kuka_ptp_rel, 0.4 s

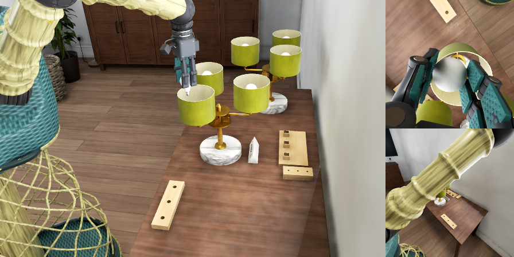R joints 158 48 20 120 -58 -66 -137, 602 -345 428, -1 0 -100, 8 100 0, 42. Torso joints 688. Base. Camera 144 -1369 937, 35 77 -53, 89 -46 -7

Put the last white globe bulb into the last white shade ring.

PTP_REL {A1 -7.79, A2 -1.61, A3 7.33, A4 -4.21, A5 -0.72, A6 -0.81, A7 -22.93}
GRIP(39.7)
